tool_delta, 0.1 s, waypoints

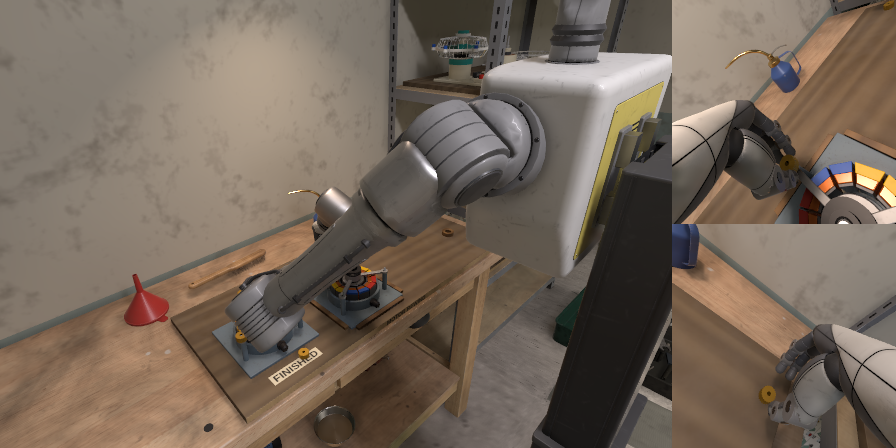R 285 639 1348, -1 100 0, -67 -1 74, 38, tips 14 23 134, 26 78 135, 7 78 136, -11 43 71. L -40 603 938, -1 100 0, 30 0 -95, 16, tips 15 -32 134, 26 -64 135, 7 -64 135, -11 -47 60. Base. Camera 709, -2 47 88, 100 4 0

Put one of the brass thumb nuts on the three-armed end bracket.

R500501500500499499500t500500500m500500500r500500500 L500499502500501579486t502482495i498508497m500507497r500500500 B501500500
